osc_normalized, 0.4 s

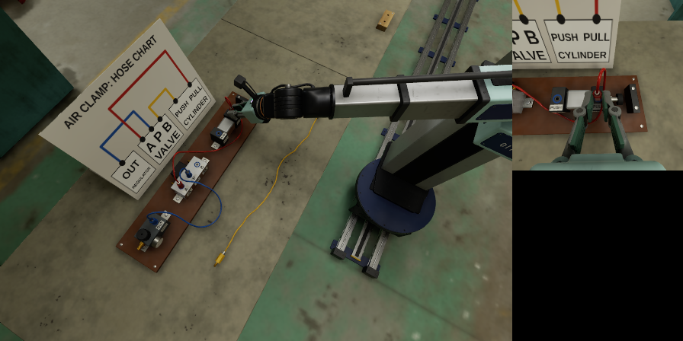R 380 -784 90, -2 -71 -71, -100 0 3, 15. Base. Camera 773 -520 793, -34 -14 -93, -49 87 4

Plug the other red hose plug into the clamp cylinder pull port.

[-0.001, -0.008, -0.082, 0.020, -0.005, -0.009, 1.00, 0.000, 0.000, 0.000]
